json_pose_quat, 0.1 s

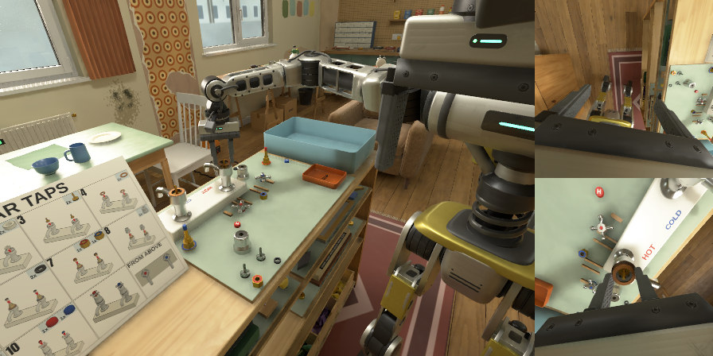R 287 -618 148, 0 0 -100, 87 -50 0, 38. L 404 -1 390, 0 0 -100, 0 -100 0, 110. Base. Camera 649 60 513, -53 -68 -50, -78 63 -4
{"right": {"position": [0.287, -0.618, 0.148], "rotation": [0.001, -0.866, -0.500, 0.001], "gripper": 0.038}, "left": {"position": [0.404, -0.001, 0.390], "rotation": [0.000, 1.000, 0.001, 0.001], "gripper": 0.110}, "base": [0.000, 0.000, 0.000]}

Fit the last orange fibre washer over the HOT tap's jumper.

{"right": {"position": [0.287, -0.618, 0.145], "gripper": 0.032}}
